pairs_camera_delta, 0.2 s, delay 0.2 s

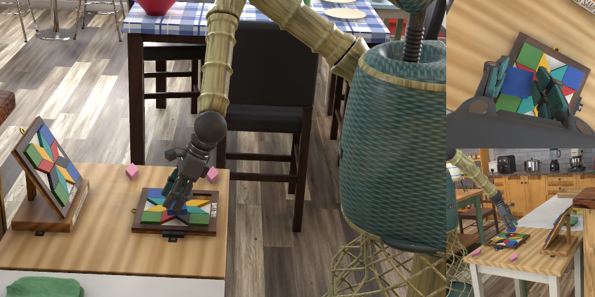R -138 136 1894, -46 83 32, -14 -42 90, 53. Camera 1021, 3 -91 -42

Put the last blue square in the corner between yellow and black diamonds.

position x=+42 y=-30 z=+80 rotation rx=+0.0 ry=+5.1 rz=+2.1 grip=-10
